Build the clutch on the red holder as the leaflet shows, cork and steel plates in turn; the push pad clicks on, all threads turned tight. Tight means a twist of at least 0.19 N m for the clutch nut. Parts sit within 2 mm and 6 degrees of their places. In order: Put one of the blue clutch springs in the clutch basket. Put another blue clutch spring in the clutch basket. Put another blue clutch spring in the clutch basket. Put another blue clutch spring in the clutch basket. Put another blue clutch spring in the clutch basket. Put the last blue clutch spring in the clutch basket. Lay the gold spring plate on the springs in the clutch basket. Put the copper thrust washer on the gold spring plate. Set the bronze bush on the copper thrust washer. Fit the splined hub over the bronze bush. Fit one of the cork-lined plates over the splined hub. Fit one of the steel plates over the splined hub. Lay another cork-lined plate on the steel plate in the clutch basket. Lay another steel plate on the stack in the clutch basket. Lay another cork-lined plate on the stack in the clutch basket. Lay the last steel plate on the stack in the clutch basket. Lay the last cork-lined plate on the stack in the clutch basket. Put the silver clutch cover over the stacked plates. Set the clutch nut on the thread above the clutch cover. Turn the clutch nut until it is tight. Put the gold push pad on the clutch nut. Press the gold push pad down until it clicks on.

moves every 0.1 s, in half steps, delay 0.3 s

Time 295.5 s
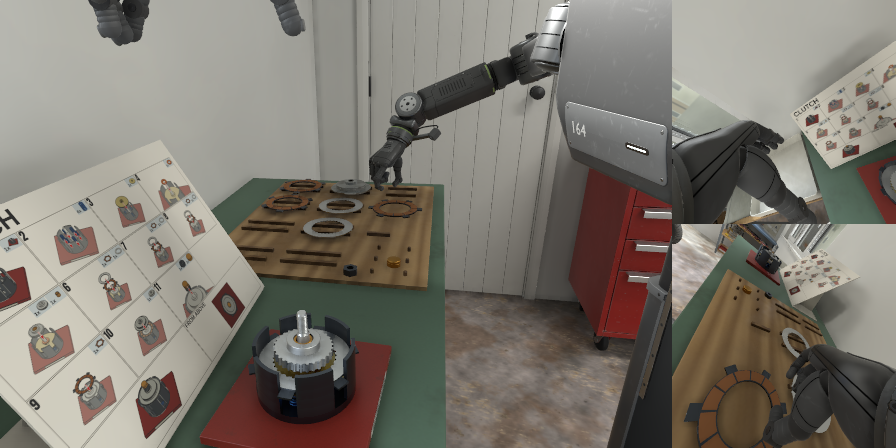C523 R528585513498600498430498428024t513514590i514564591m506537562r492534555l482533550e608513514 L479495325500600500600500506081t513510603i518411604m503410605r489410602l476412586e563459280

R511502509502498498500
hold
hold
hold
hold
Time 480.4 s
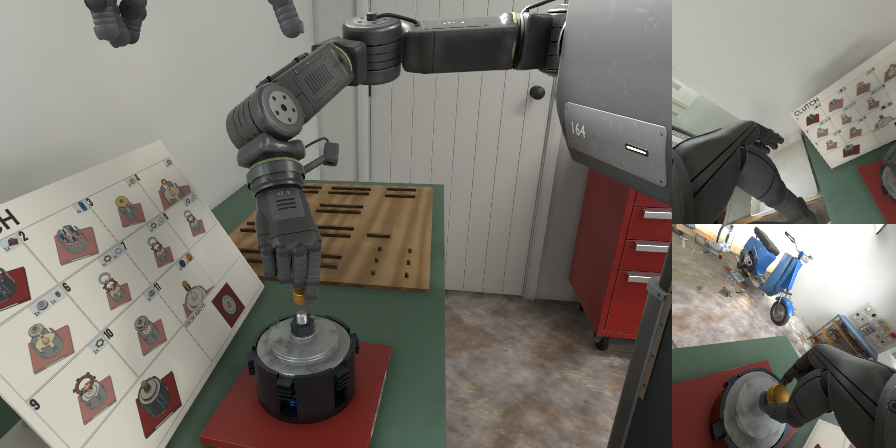C523 R487564360501600501531500405012t513521605i513554606m506537553r491535547l482535543e513503445 L479495324500600500600500506081t513510603i518411604m503410605r489410602l476412586e563459280

R500498502
hold
hold
R504500504
R504504504
R504508506500500502500
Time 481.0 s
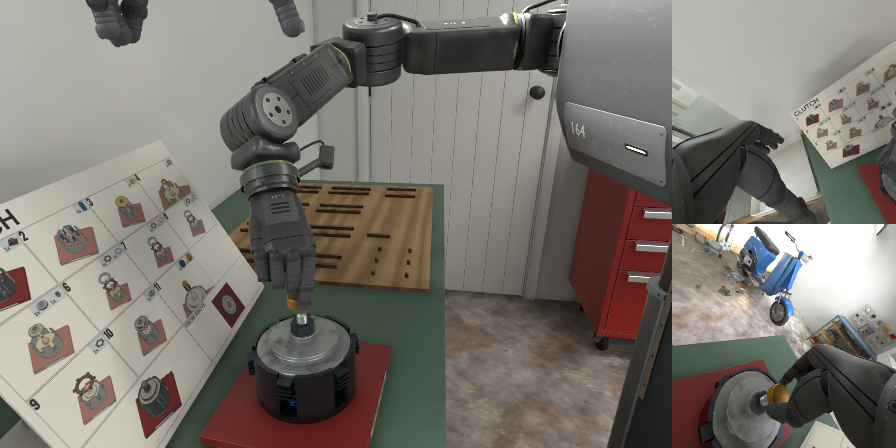C523 R486564358500600500531500405012t513521605i513554606m506537553r491535547l482535543e513503442 L479495324500600500600500506081t513510603i518411604m503410605r489410602l476412586e563459280

R504514504
R504516504
R504516504
R504512502
R502508502
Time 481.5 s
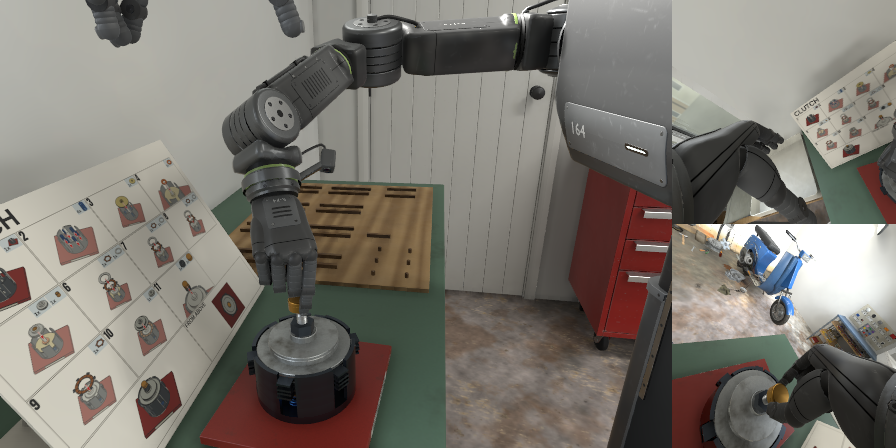C523 R486565358500600500531500405012t513521605i513554606m506537553r491535547l482535543e513503442 L479495324500600500600500506081t513510603i518411604m503410605r489410602l476412586e563459280

R502504502
hold
hold
hold
hold
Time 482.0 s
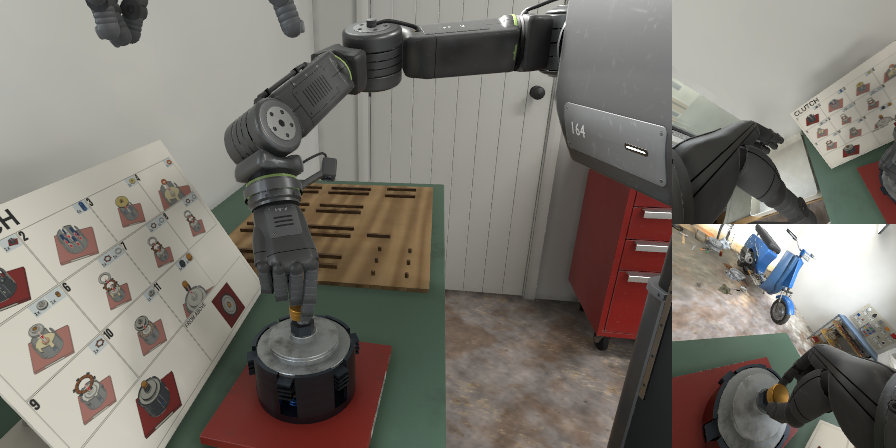C523 R486568358500600500531501405012t513521605i513554605m506537553r491535547l482535543e513505442 L479495324500600500600500506081t513510603i518411604m503410605r489410602l476412586e563459280

hold
R502498504
hold
hold
hold
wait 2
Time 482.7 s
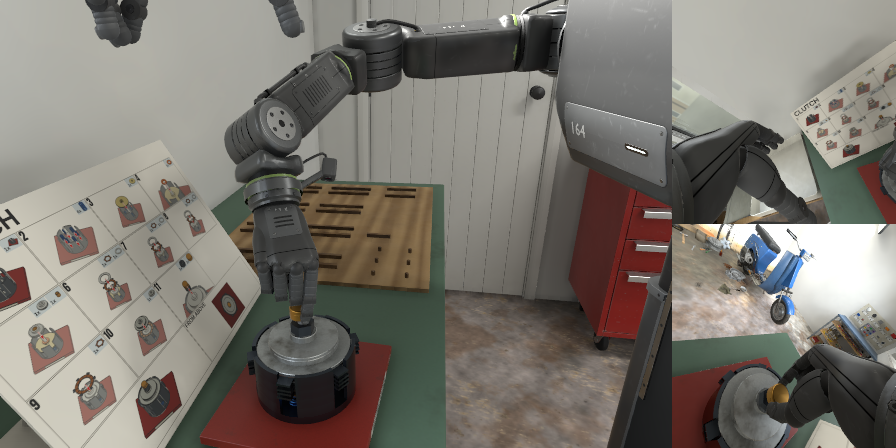C523 R486568359500600500531501405012t513521605i513554606m506537553r491535547l482535543e513505442 L479495324500600500600500506081t513510603i518411604m503410605r489410602l476412586e563459280

R502500504
R502502504
hold
R502500502
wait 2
Rt500506498i501494498
Rt500501500i500500501
Rt500499500i500501500
Rt500498500i500501500
Rt500498500i500501499
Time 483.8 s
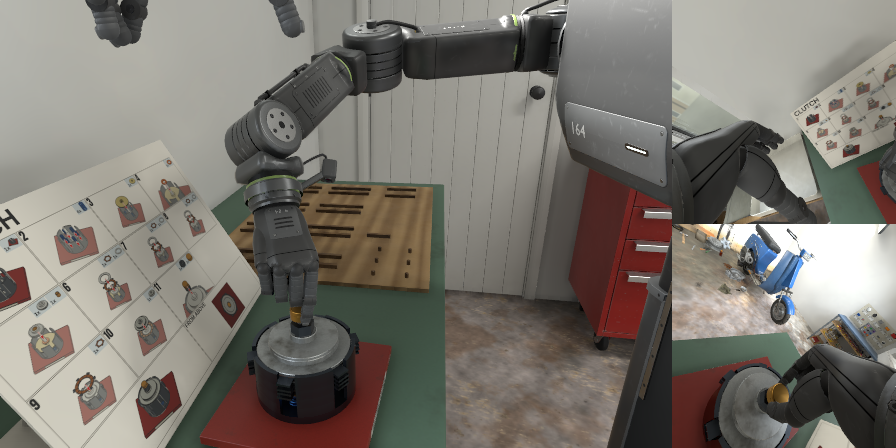C523 R486568359500600500531501405012t513522605i513554606m506537553r491535547l482535543e513505442 L479495324500600500600500506081t513510603i518411604m503410605r489410602l476412586e563459280

Rt500497500i500502500
Rt500495500i500507500m500499504r500500502l500500501
Rt500497500i500505500m500500505r500499503l501498503
Rm500500505r501498504l500498504
Rm500500505r500499505l500499502
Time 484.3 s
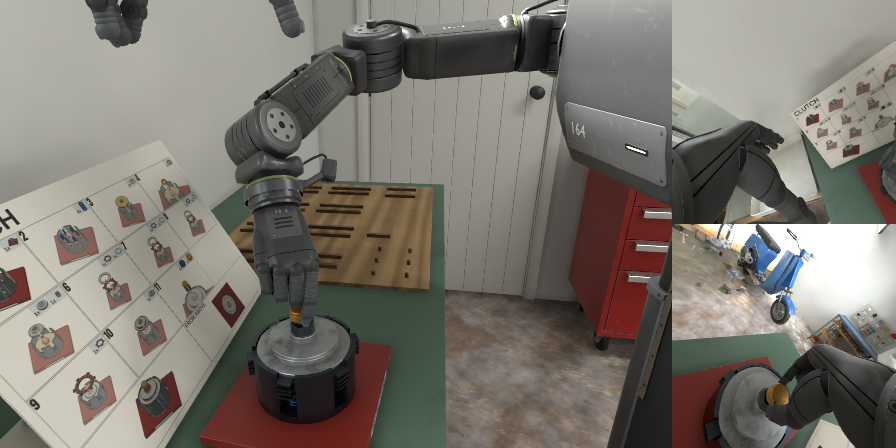C523 R486568359500600500531501405016t512519605i513558606m506537553r491535547l482535543e513505442 L479495324500600500600500506081t513510603i518411604m503410605r489410602l476412586e563459280

R504494502m500500504l500500501
R504486504r500501503l501500501
R502474504m499500502r500500502
R502460504l500500501
R502454502m500500501r500500501l500500501
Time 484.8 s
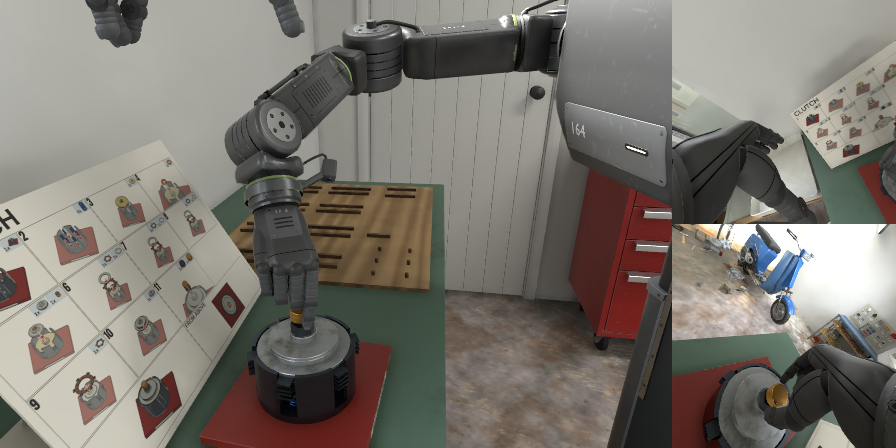C523 R486568359500600500531501405021t512515605i513562606m506537561r491534553l482533547e513505442 L479495324500600500600500506081t513510603i518411604m503410605r489410602l476412586e563459280

R504458502l500500501e500472498
R502468502l500500501e500480498
R502480502l500500501
hold
Rl501500501
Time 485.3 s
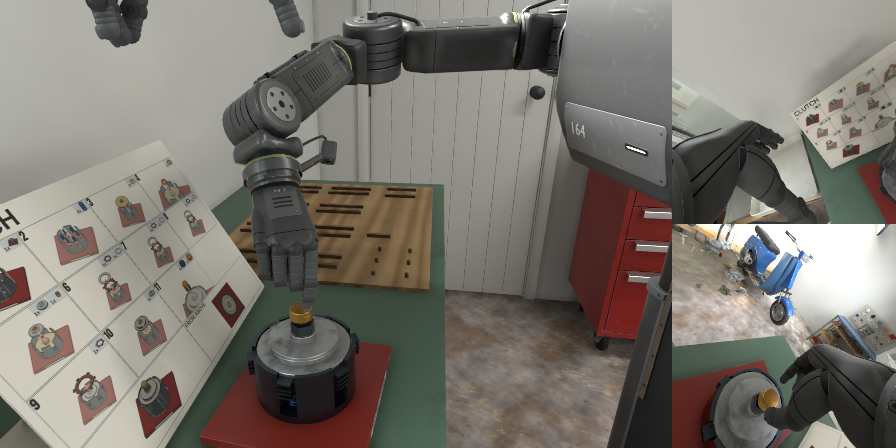C523 R486562359499600500531501405022t512515605i513563606m505537562r492534555l482533548e513502443 L479495324500600500600500506081t513510603i518411604m503410605r489410602l476412586e563459280

hold
hold
Rt504502500i500503500m500500501
Rt525514498i501518499m499499513r500499504l500500501
Rt541532488i504537492m498524538r499507529l500499511
Rt539547474i507545483m498569536r495543545l494517533
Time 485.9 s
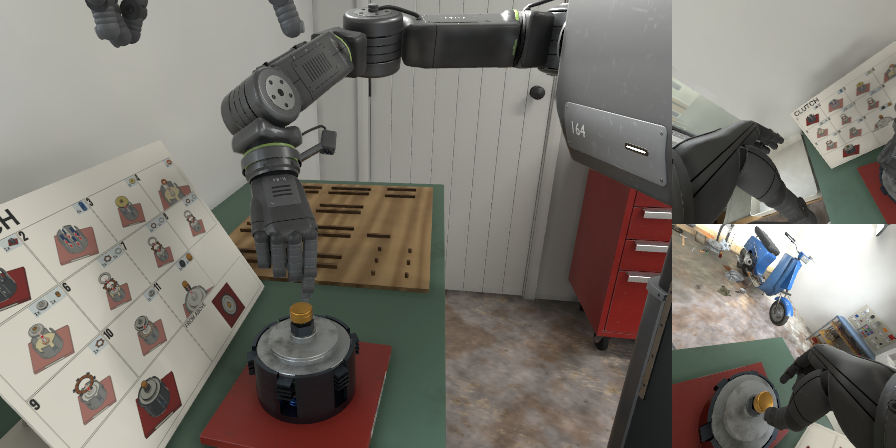C523 R486559359500600500531501405022t513516605i513563606m505537563r492534556l482533550e513500443 L479495324500600500600500506081t513510603i518411604m503410605r489410602l476412586e563459280

Rt516553464i508537478m499585510r494580525l485552532
Rt493544467i506521484m500563487r495574500l484564511
Rt489524481r498542485l488550490
Rt493507496i500500501m500506495r500511493
Rt498494506i495481516m500483511r500496503l498505496
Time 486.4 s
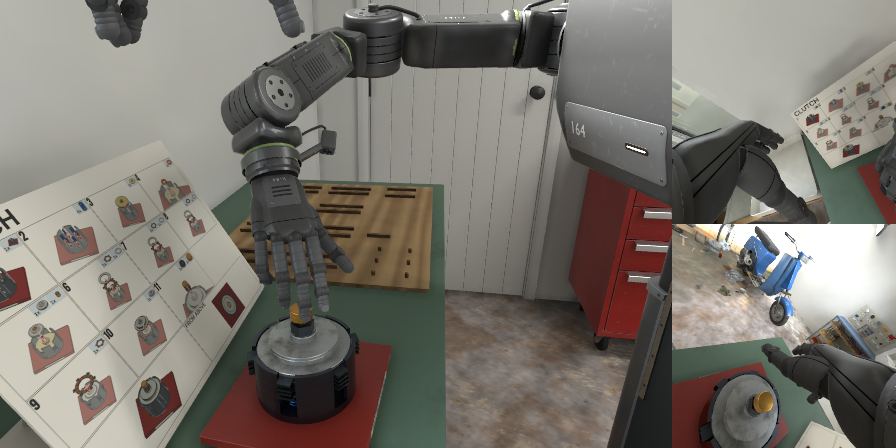C523 R486559359500600500531501405030t560570574i520614588m503610600r486592600l472565588e513500443 L479495324500600500600500506081t513510603i518411604m503410605r489410602l476412586e563459280

Rt494482511i492454524m500442513r502462513l502483510
Rt485471509i493433518m501420484r505428496l510449508
Rt475464500i498442505m502437461r505430465l515438485
Rt476471495i501466498m501472462r503460459l512455467
Rt483481494m501494482l508485470
